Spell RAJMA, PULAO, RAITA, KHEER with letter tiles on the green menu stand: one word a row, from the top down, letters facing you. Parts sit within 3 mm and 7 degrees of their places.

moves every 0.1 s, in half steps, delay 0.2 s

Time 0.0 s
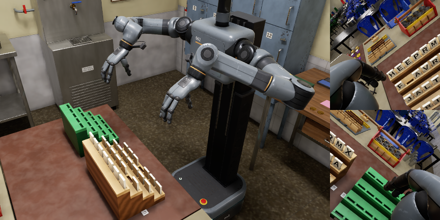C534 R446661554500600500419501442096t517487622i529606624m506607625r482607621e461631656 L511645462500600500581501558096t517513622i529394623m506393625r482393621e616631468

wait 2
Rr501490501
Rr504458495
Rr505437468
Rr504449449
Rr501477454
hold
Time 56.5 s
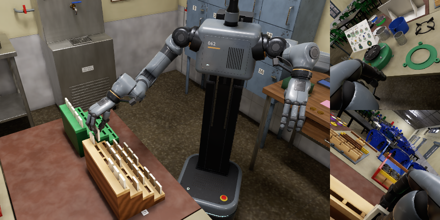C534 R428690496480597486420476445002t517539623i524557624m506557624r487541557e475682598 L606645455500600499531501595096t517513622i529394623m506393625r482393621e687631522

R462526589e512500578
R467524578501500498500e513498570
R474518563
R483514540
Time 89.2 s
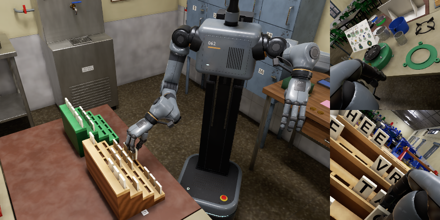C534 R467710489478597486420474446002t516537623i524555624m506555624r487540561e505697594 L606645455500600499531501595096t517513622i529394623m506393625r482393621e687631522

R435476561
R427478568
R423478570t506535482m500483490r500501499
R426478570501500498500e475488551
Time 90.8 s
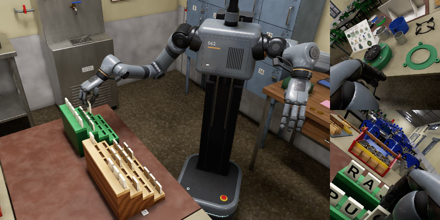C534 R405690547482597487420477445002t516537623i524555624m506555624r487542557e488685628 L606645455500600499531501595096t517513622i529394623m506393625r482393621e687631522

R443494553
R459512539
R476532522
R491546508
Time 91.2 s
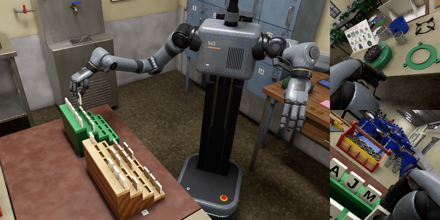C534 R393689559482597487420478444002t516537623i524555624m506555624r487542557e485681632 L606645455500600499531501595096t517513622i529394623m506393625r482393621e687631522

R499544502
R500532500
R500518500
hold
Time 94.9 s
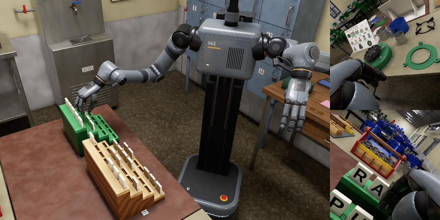C534 R412696529482597486420477444017t516530623i525563625m506564625r487540566e488689617 L606645455500600499531501595096t517513622i529394623m506393625r482393621e687631522

R563500408
R563500408500502503500
R561500408
R562498406
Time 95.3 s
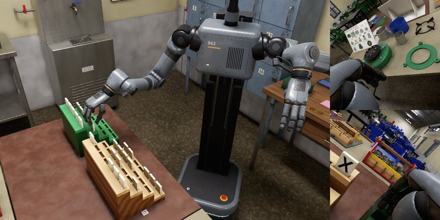C534 R426696508480597486420476445017t516530623i525563625m506564625r487540566e489691603 L606645455500600499531501595096t517513622i529394623m506393625r482393621e687631522

R563498408
R562500409499500502500
R558500411e507490433
R553500422
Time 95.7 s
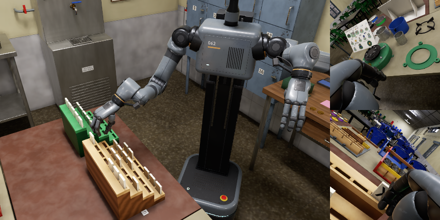C534 R439696488479597486420475446017t516530623i525563625m506564625r487540566e492691587 L606645455500600499531501595096t517513622i529394623m506393625r482393621e687631522

R542500439500500503500
R526504462
R511506481500500500500
hold
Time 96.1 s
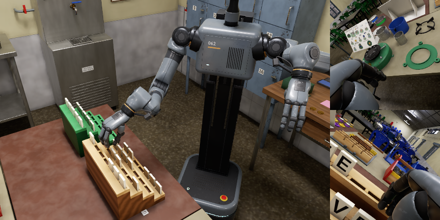C534 R448697474477597487420474446017t516530623i525563625m506564625r487540566e493689576 L606645454500600499531501595096t517513622i529394623m506393625r482393621e687631522

R500502500
hold
hold
hold
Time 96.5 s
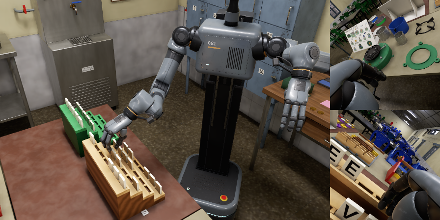C534 R448697473478597487420474446017t516530623i525563625m506564625r487540566e494689575 L606645455500600499531501595096t517513622i529394623m506393625r482393621e687631522

R500514500
R500526500t500502500i500498500m500497500
R500530500t500505500i500495500m500495500
R500528500m500495500
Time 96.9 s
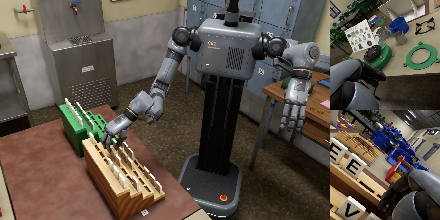C534 R448700473478597487420474446017t516530623i525563625m506563625r487540566e494689576 L606645455500600499531501595096t517513622i529394623m506393625r482393621e687631522

R500518500t500504500i500495500m500495500
R501506498t500504500i500495500m500495500
Rt501500500i500495500m500495500
R500498500t501506498i500497498m500497498
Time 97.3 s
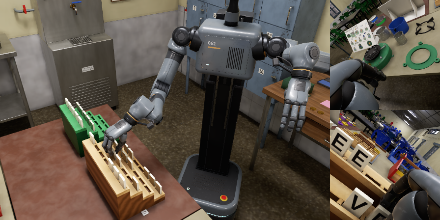C534 R448704473478597487420474446006t516535624i524557625m506557625r487540566e495690577 L606645455500600499531501595096t517513622i529394623m506393625r482393621e687631522

R499492502t503520492i499491496m500491495r500501498
R499480502t505534484i499485493m500486491r500500497
R499462502t505536481i499483492m500484490
R497450508t505535482i499482492r500500497
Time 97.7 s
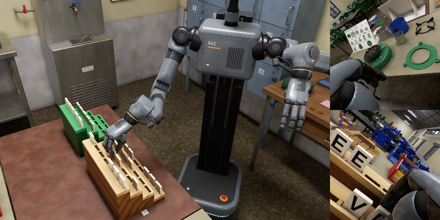C534 R448702473478597487420474446003t517537623i524556624m506555624r487541565e495690577 L606645455500600499531501595096t517513622i529394623m506393625r482393621e687631522

R491460523m500484491r500500497
R483476542r500500497
R474500565500500497500r500500497
R468518583e492516574
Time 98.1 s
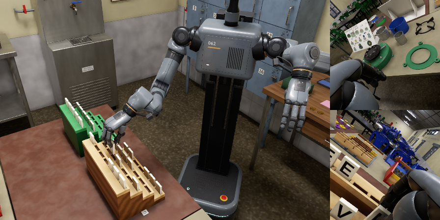C534 R446694478478597486420474446002t516537623i524556624m506555624r487540561e493690578 L606645454500600499531501595096t517513622i529394623m506393625r482393621e687631522

R464528593501500498500r500501497
R463528594501498498500
R464528595
R464530595501500498500r500501499
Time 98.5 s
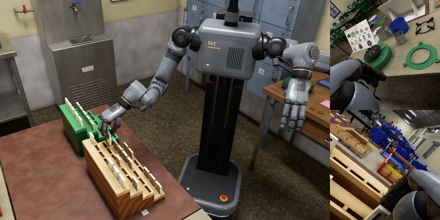C534 R439699497480597486420476445002t516537623i524556624m506555624r487541558e493693596 L606645455500600499531501595096t517513622i529394623m506393625r482393621e687631522

R464528593501500496500
R465528591
R470524580501500498500
R475520564
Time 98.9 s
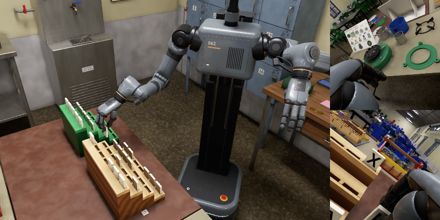C534 R431706520482597487420478445002t516537623i524556624m506555624r487542557e496693614 L606645455500600499531501595096t517513622i529394623m506393625r482393621e687631522

R485514541
R493510520
R498508506
R499506502
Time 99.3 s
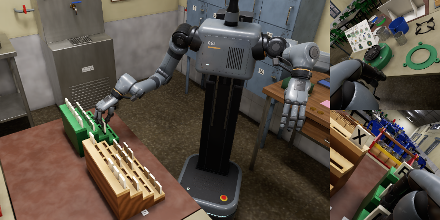C534 R428708528482598487420478445002t516537623i524556624m506555624r487542557e499692622 L606645455500600499531501595096t517513622i529394623m506393625r482393621e687631522

R500504500
hold
hold
hold
